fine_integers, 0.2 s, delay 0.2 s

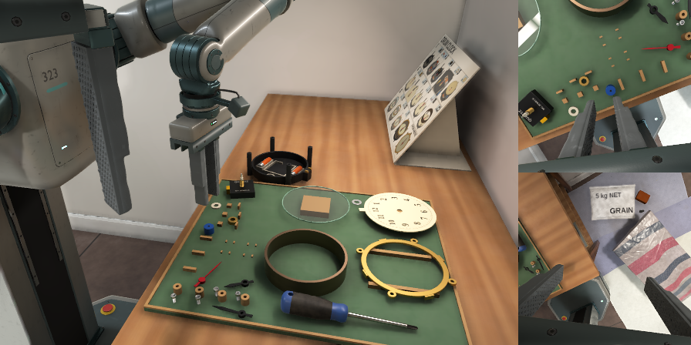R 427 -489 348, 0 0 -100, -58 -82 0, 128. L 384 -21 91, -1 1 -100, -25 -97 -1, 28. Base. Camera 626 -665 508, -19 86 -48, 98 21 0
42656,-48933,34843,-29920,9495,34,12800,38366,-2149,9082,-31046,4013,104,2800,0,0,0

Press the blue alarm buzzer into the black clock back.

42668,-48820,34885,-29931,9497,29,12800,38135,-3321,5719,-30805,5943,56,2800,0,-14,-3
